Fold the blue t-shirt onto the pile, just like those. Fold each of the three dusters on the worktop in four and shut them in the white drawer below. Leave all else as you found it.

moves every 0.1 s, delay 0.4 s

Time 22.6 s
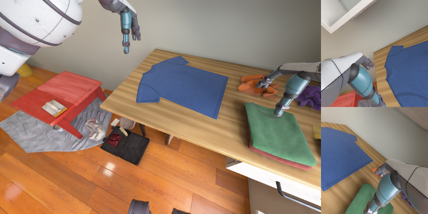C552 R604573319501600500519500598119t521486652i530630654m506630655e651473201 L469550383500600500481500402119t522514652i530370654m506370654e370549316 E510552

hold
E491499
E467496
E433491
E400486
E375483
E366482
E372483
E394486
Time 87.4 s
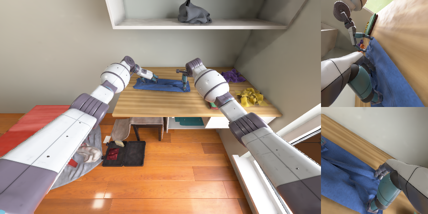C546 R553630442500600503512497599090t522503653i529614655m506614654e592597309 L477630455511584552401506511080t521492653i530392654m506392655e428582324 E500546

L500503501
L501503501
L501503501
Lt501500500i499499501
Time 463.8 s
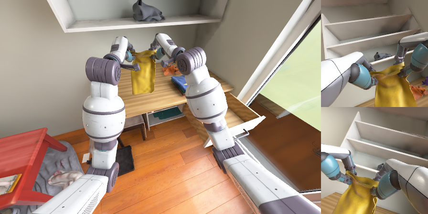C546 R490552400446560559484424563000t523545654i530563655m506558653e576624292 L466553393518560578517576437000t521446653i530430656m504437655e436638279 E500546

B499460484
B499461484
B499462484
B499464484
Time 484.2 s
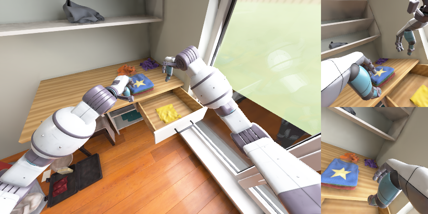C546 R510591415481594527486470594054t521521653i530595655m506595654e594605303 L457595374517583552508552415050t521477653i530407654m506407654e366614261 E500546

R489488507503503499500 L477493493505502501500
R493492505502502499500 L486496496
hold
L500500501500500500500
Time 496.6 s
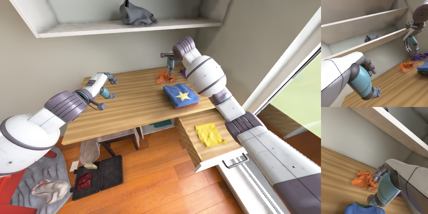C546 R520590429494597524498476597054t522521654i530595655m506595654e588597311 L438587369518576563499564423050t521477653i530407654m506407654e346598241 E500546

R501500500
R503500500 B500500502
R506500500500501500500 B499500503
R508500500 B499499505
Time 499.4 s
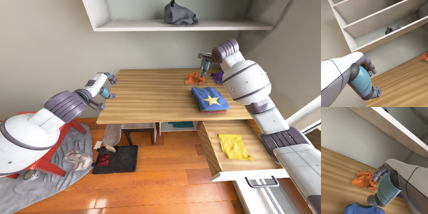C546 R577590422500597525523475594054t522521654i530595655m506595654e619598293 L438587369518576563499564423050t521477653i530407654m506407654e346598241 E500546

R536501488500505499500 B497497525
R536501488500505500500 B497497525
R534500487500505500500e518496482 B496498524
R531499486500505500500e518495483 B497498523
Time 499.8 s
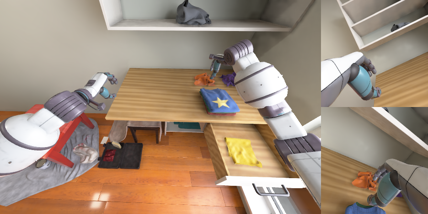C546 R593589417502597525530476592054t522521654i530595655m506595654e627597286 L438587369518576563499564423050t521477653i530407654m506407654e346598241 E500546

R530500486500505500500e516495483 B497498522
R529500487499504500500 B497498521
R529501488499504500500 B497498520
R527500487500504500500 B497498519
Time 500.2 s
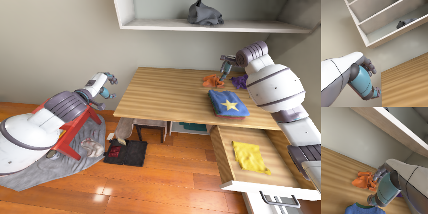C546 R607590411504597525536475590054t522521654i530595655m506595654e634596278 L438587369518576563499564423050t521477653i530407654m506407654e346598241 E500546

R524500487500503500500 B498498518
R522500488500503500500 B498499517
R520500490500503500500 B498499515
R518501491500503500500 B498499514
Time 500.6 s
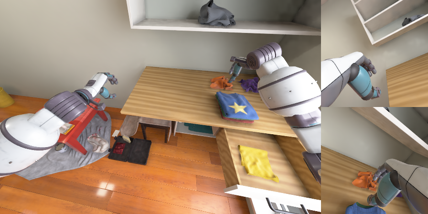C546 R620590406505597524542476588054t522521654i530595655m506595654e640595271 L438587369518576563499564423050t521477653i530407654m506407654e346598241 E500546

R517499491500503500500 B498498513
R514501491 B498499511
R512500493500502500500 B499499509
R510500494 B499499507
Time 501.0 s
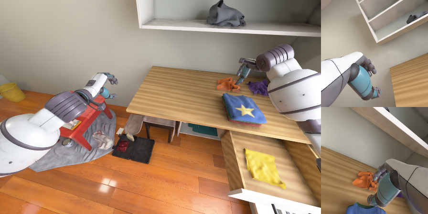C546 R629590401506597524546476585054t522521654i530595655m506595654e644594265 L438587369518576563499564423050t521477653i530407654m506407654e346598241 E500546

R507500496 B499499506
R506500497499501500500 B499500505
R504499498
R501500499
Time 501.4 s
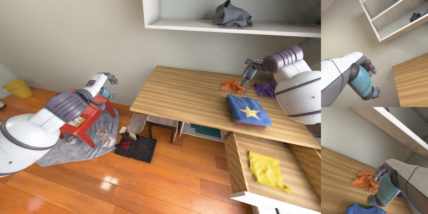C546 R635590397507597524549475584054t522521654i530595655m506595654e647593261 L438587369518576563499564423050t521477653i530407654m506407654e346598241 E500546

hold
hold
hold
hold
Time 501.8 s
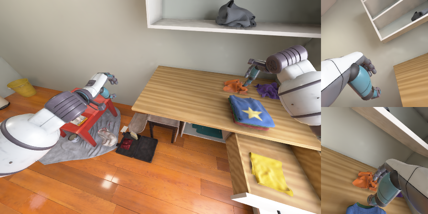C546 R638590395507597523550476583054t522521654i530595655m506595654e648592259 L438587369518576563499564423050t521477653i530407654m506407654e346598241 E500546

hold
R507501506499497500500t500502499i500499500
R515503512498493500500t500506499i500496500m500498500
R521505516498490500500t499501500i500498500m500499500
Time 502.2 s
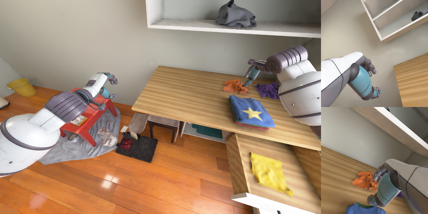C546 R638590395507597523550476583054t522521654i530595655m506595654e648592259 L438587369518576563499564423050t521477653i530407654m506407654e346598241 E500546

R523508518498489499500t500503500i500498500m500499500
R525510519498488499500t500498500i500501500m500499500
R526512520498486499500t500499500
R527516521498486500500
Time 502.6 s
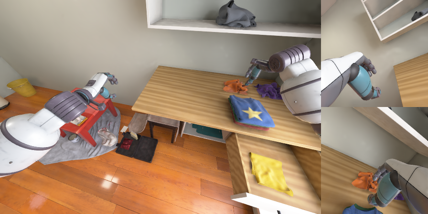C546 R642591398506597522544478587049t522524653i530593655m506594654e649591260 L438587369518576563499564423050t521477653i530407654m506407654e346598241 E500546

R528518520497486500500
R527521520497485499500
R526522519498485499500
R525523517498487499500
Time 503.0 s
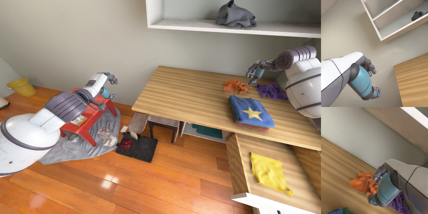C546 R652595406504598519527481594050t522523653i530593655m506593654e649588263 L438587369518576563499564423050t521477653i530407654m506407654e346598241 E500546

R523524516499488499500
R520526514499489499500
R518528512499490500500
R517526510500492500500
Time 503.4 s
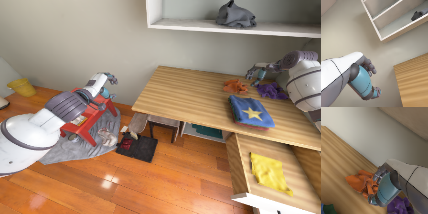C546 R663603414500599514507486599050t522523653i530594655m506593654e645585272 L438587369518576563499564423050t521477653i530407654m506407654e346598241 E500546

R513523508500494499500
R507514505500496499500
R502505502
hold
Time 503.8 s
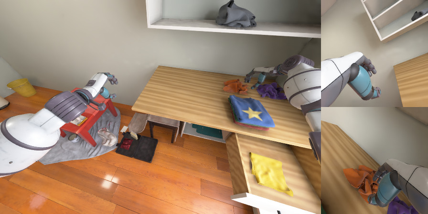C546 R671614419498599512491488599050t522523653i530594655m506593654e640582282 L438587369518576563499564423050t521477653i530407654m506407654e346598241 E500546

hold
hold
hold
R500505500499500500500
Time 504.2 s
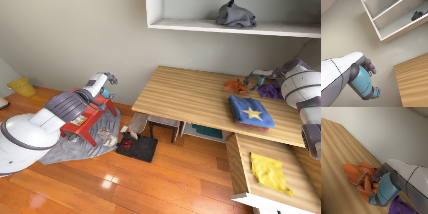C546 R674619421498599512486488598050t522523653i530594655m506593654e636580287 L438587369518576563499564423050t521477653i530407654m506407654e346598241 E500546

R499510500498500500500
R499515501497500499500
R499517501496501499500
R499517501496501499500
R499517501496500499500
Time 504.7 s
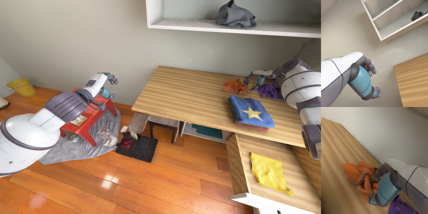C546 R674620421498599512486488598050t522523653i530594655m506593654e636580287 L438587369518576563499564423050t521477653i530407654m506407654e346598241 E500546

R499515501497500499500
R498513501497500499500
R499508500
hold
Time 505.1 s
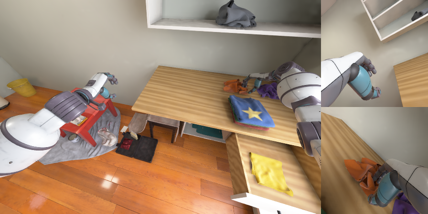C546 R674626421499600507487493599050t522523653i530594655m506593654e634579290 L438587369518576563499564423050t521477653i530407654m506407654e346598241 E500546

R501501499500500500500
hold
Rt500499500
hold
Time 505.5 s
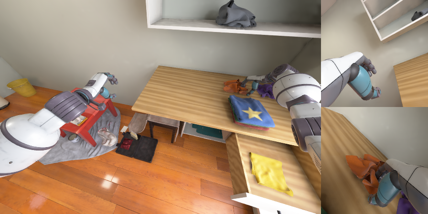C546 R673631421500600503487497599050t521523653i530594655m506593654e631578293 L438587369518576563499564423050t521477653i530407654m506407654e346598241 E500546

R500502500
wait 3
Rt499498500
R500503500
hold
Rm499500500
hold
Ri500499500
Rt500503500i500495500m500496500
Rt500504500i500494500m501495500
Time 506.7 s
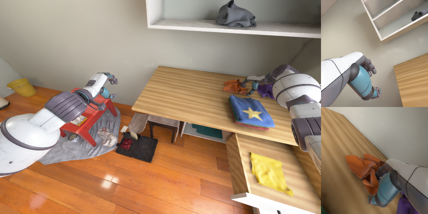C546 R673632421500600502487498599050t521523653i530594655m505593654e631578294 L438587369518576563499564423050t521477653i530407654m506407654e346598241 E500546

Ri500494500m501495500
Rt500504500i500494500m500495500
Rt500504500i500494500m500495500
Rt500505500i500494500m500495500
Rt500505500i500494500m500495500
R500502501t500506500i500494500m500495500
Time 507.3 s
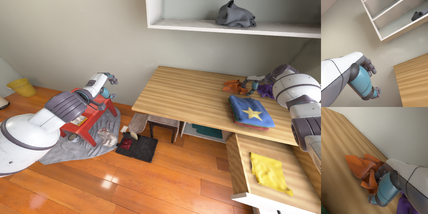C546 R673632421500600502487498599043t521525653i530588655m506588654e631578294 L438587369518576563499564423050t521477653i530407654m506407654e346598241 E500546

Rt500506500i500494500m500495500
R500503501t500506500i500493500m500495500
Rt500506500i500493500m500495500
R500503501t500507499i500493499m500495500
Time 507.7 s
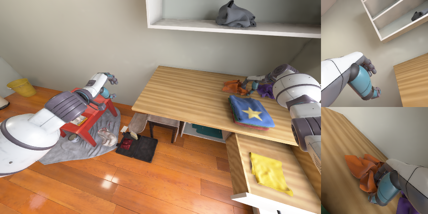C546 R673632421500600502487498599034t521527653i530581655m506582654e631578294 L438587369518576563499564423050t521477653i530407654m506407654e346598241 E500546

Rt500507499i500493499m500495500
Rt500507500i500494500m500495500
R500502501i500495500m500495500
Rt500506500i500494499m500495500
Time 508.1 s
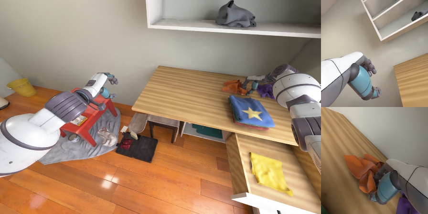C546 R674631421500600502487498599022t522532654i530573655m506576654e631578294 L438587369518576563499564423050t521477653i530407654m506407654e346598241 E500546

Rt500508499i500495499m500495500
Rt500508499m500494499
Rt500508500m500494500
Rt500507500
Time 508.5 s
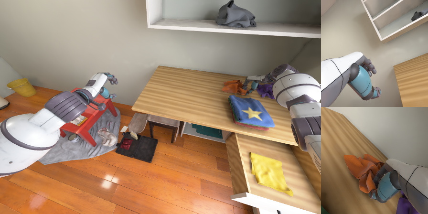C546 R674631421500600502487498599010t522537654i530566655m506569655e631578294 L438587369518576563499564423050t521477653i530407654m506407654e346598241 E500546

Rt500505498m500499499
Rt501517495i499489496m501494497
Rt502528490i499482493m501490495
Rt503535486i498478490m501488494
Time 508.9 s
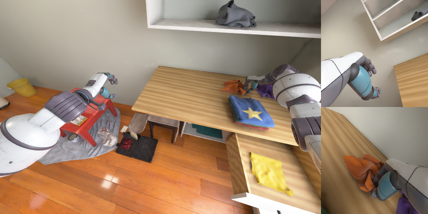C546 R674631421500600502487498599001t522542654i530563655m506564655e631578294 L438587369518576563499564423050t521477653i530407654m506407654e346598241 E500546

hold
Ri495481491
hold
Ri497480491
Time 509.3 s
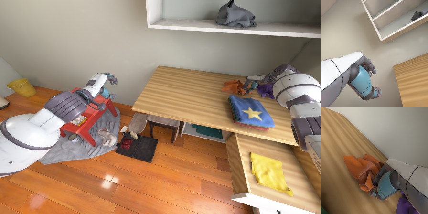C546 R674631421500600502487498599000t522543654i531562655m506562655e631578294 L438587369518576563499564423050t521477653i530407654m506407654e346598241 E500546

R500503500
hold
hold
hold
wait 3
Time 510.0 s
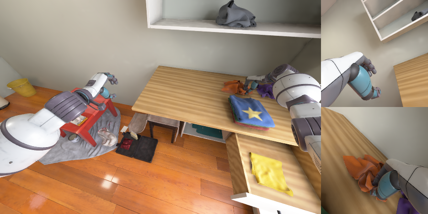C546 R673631421500600503487497599000t521543654i529561654m506561654e631578294 L438587369518576563499564423050t521477653i530407654m506407654e346598241 E500546

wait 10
R500496500 L501500500501501500500t500502500i500498500m500498500
R500490500501500500500 L501501500t500503500i500497500m500497500
R500485500 L501501500502501500500
R499483500501500501500 L501501500502502500500
R497481501 L501501500502502500500
R496481500501499500500 L501500501502502500500
R496481500502499500500 L503501501502502500500
R497482500 L503501500503502500500
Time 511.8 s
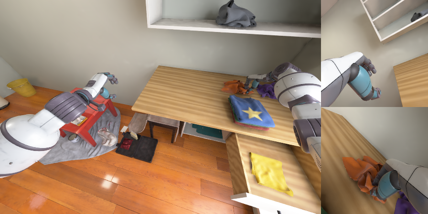C546 R673628421500600503487497599000t521543654i529562654m506561654e632578292 L439587369519575564498565424055t521479653i530404654m506404654e346599240 E500546

R496481500501500501500 L504500500503502499500
R493480501502500501500 L503500501503503499500
R489480501503500501500 L503501502504506498500
R484480501503500501500 L504501502505508497500
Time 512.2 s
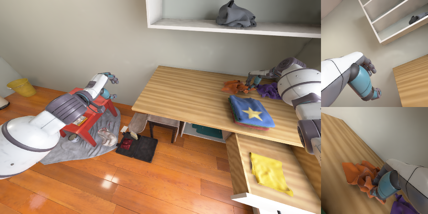C546 R672620421500600505486495599000t521543654i529562655m506561654e634578291 L440588370521573565496567426056t521480653i530404654m506404654e346599239 E500546

R477480501504499501500 L505501502506509497500
R472481502504499501500 L506501503506510497500
R466481502504499501500 L507502504506510496500
R462481503504499501500 L507502505506510496500
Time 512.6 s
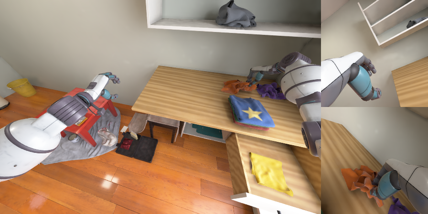C546 R669612421499600508486492599000t521543654i529562655m506560654e636578289 L441588370525569567493571430056t521480653i530404654m506404654e346600237 E500546

R460481502504499501500e502507493 L508502504506511496500
R460480502504500501500 L508501503506511496500
R462478500504500502500m501491495 L508501502506510496500
R463478498504499502500 L508501502506510496500
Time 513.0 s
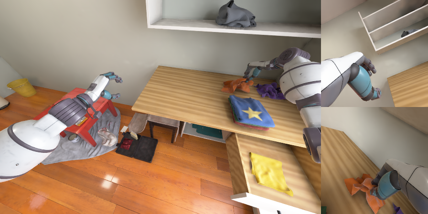C546 R658604423498599514485486598000t521543654i529562655m506560654e637582285 L444588371537563568488577437056t521480653i530404654m506404654e346600234 E500546

R465477496504498502500 L508501502505509496500
R466476494505498502500 L508501502504508497500
R466476492505499502500 L509501501504508497500
R466475489505499501500 L509500501505508497500
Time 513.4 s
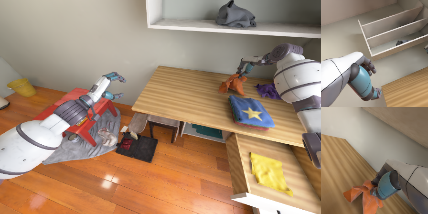C546 R641596424497598520485480597000t521543654i529562655m506560654e638585282 L448588372551554567483582446056t521480653i530404654m506404654e346601235 E500546

R465475488505498501500 L509502500505508497500
R465475486504498502500 L509501500504508497500
R465474486504499502500 L509501501504508497500
R468475486504499501500 L508501500504507498500
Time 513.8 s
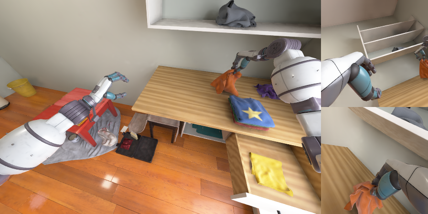C546 R627586422495596526484473595000t521543654i529562655m506560654e638588280 L452588373561547563481587454056t521480653i530404654m506404654e347601237 E500546

R479485491503499501500 L505501500503505499500
L502500500501502499500
R500501500
L500500500
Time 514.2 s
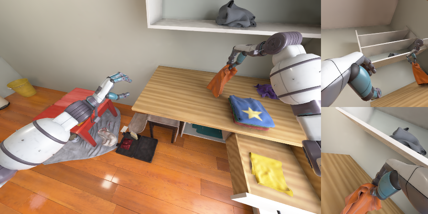C546 R612575417494594533483467593000t521544654i529562655m506559653e638590278 L456588372570540559480590462056t521480653i530404654m506404654e348602240 E500546

R500500500
hold
R494495498501499500500 L501500500501501500500
R481484492503499500500 L505500499503504499500
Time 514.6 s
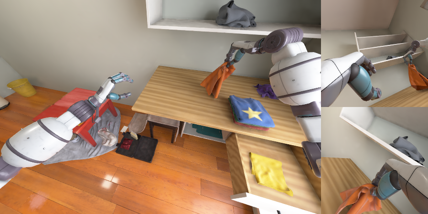C546 R606571414493593535482464592000t521544654i529562655m506559653e638590278 L458588372573538557480591465056t521480653i530404654m506404654e349602242 E500546

R470474487504499501500 L508500499504506498500
R465470485505499501500 L509501498505506497500
R465471486504499501500 L509501497506504496500
R466472488504499501500 L511503496508499495500
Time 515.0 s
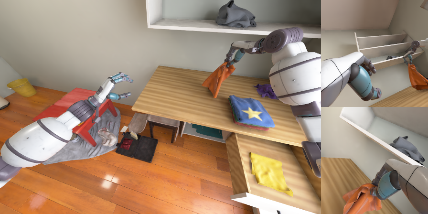C546 R606570414493593536482464591000t521544654i529562655m506559653e638590278 L458588372573538557480592465056t521480653i530404654m506404654e349602242 E500546

R466471488504499501500 L511503496509495494500
R466471488503499501500 L511503496509493494500
R466471488503498501500 L511502495510492494500
R467471489503498501500 L511503495510492494500
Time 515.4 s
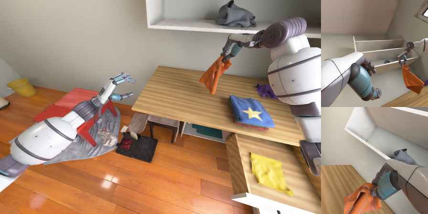C546 R592559409491591542481458589000t521544654i529562655m506559653e637590279 L461588371579531554481595473056t521480653i530404654m506404654e352606244 E500546

R468472489503499501500 L511503495509492494500
R469471489503499501500 L511503496509493494500
R469472489503499501500 L511503496509493494500
R469471489503498501500 L511503496509493494500
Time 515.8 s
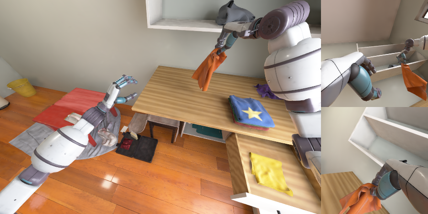C546 R578547404490588546481453586000t521544654i529562655m506559653e633589285 L466588370576516563491598485056t521480653i530404654m506404654e366624238 E500546

R470472490503499501500 L512502495509493494500
R471472490504499501500 L512503495509494494500
R471473490503499501500 L512503496509494495500
R472473490503499501500 L511503496508494495500
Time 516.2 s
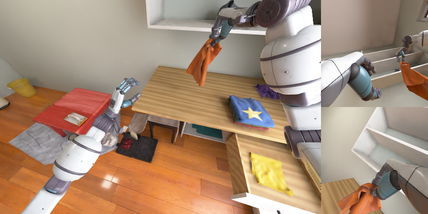C546 R565535400488586550480449583000t521544654i529562655m506559653e628586292 L470588368569501572501600498056t521480653i530404654m506404654e384639232 E500546

R473473491503499501500 L511502496508494495500
R474474491503499501500 L511502496508494495500
R475475491503499501500 L511501497507494495500
R476476491503499501500 L511501496507495496500
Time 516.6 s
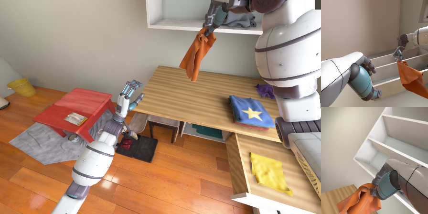C546 R552524396486583554479444581000t521544654i529562655m506559653e622582300 L474589367562486577509599512056t521480653i530404654m506404654e403649228 E500546

R477476492503499501500 L510502496507495496500e526506500
R478477492e488483514 L509502496506495496500e521504501
R478478493502499500500 L509501497506496496500e517503502
R480479493502499500500 L509501497506496496500e515502503
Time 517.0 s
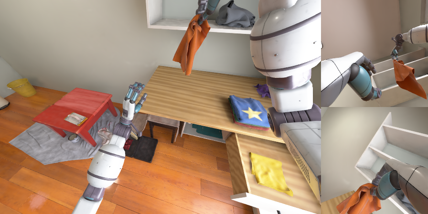C546 R541513393484581557479441578000t521544654i529562655m506559653e616576307 L478589365553472580514596524056t521480653i530404654m506404654e419654226 E500546

R481481493502499501500 L509502497506496497500e513502503
R483482494502500501500 L508501497505496497500e511501503
R486484495502500501500 L506500497504497497500e507500503
R492491497
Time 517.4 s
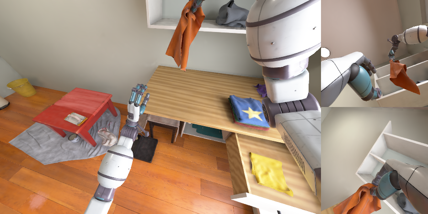C546 R532503390483579560479438576000t521544654i529562655m506559653e610569313 L482589363546462580518592534056t521480653i530404654m506404654e428656226 E500546

L501500500
hold
hold
hold
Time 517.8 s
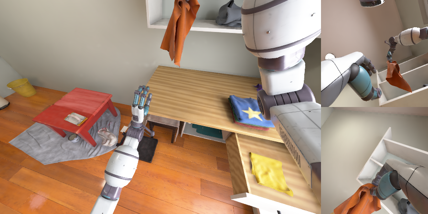C546 R525495387482577562479436574000t521544654i529562655m506559653e605564317 L485589362539454580520589542056t521480653i530404654m506404654e433657227 E500546

hold
L501500500
hold
hold
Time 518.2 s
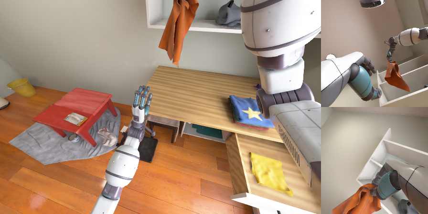C546 R524495387482577562479436574000t521544654i529562655m506559653e604564317 L485589362539453579521588542056t521480653i530404654m506404654e433657227 E500546

hold
hold
hold
R500497499 L505494505501502500500t500498500e491498512
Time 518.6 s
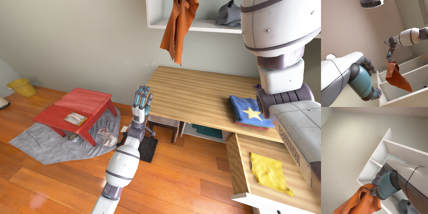C546 R524495387482577562479436574000t521544654i529562655m506559653e605564317 L485589362539453579521588542056t521480653i530404654m506404654e433657227 E500546

R500495498 L510489510501505500500t500494500i500502500m500501500e483495524
R499493498 L514485515502508499500t500499500i500501500e479492533
R499492498 L516484516501509499500t500498500i500502500e480490536
R499491497 L519481517501510499500t500502500i500501500m500501500e487489538
